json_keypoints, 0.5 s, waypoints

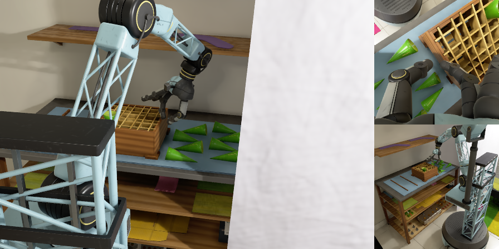R 638 -163 161, -6 38 -92, 62 74 26, 15, tips 0 -20 176, 30 122 159, 0 18 178, -30 123 158. Base. Camera -720 -345 781, 90 7 -43, 9 -99 4
{"arm": {"points": [646.1, -209.1, 271.4, 627.7, -176.3, 156.1, 649.2, -150.6, 165.2], "thumb": [0.0, -20.4, 175.7], "index": [30.3, 122.1, 159.3], "middle": [0.0, 17.6, 177.7], "ring": [-30.3, 123.4, 158.2]}, "base": [0.0, 0.0, 0.000]}

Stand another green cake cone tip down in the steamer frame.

{"arm": {"points": [619.0, -406.0, 181.7, 631.2, -331.5, 86.8, 660.2, -322.5, 104.1], "thumb": [0.0, -20.4, 175.6], "index": [30.3, 126.1, 155.3], "middle": [0.0, 17.6, 177.5], "ring": [-30.3, 124.7, 157.5]}, "base": [0.1, 0.0, 0.000]}
